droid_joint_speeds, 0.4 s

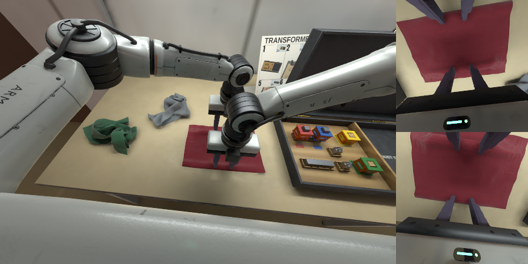R joints 107 21 -117 121 -87 64 -85, 330 -64 822, 0 0 -100, 0 -100 0, 45. L joints 96 -2 -107 72 101 -75 -108, 469 -61 828, 0 0 -100, -1 100 0, 45. Torso joints 309. Base. Head 6 54. Camera 142 7 1268, 58 6 -81, 10 -100 0

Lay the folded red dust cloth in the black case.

[-0.05, -0.02, -0.03, -0.03, -0.05, -0.02, 0.00, 0.65, -0.07, -0.02, -0.02, -0.07, -0.04, 0.03, -0.04, 0.65, 0.000, 0.000, 0.000, 0.000, 0.00, 0.00]
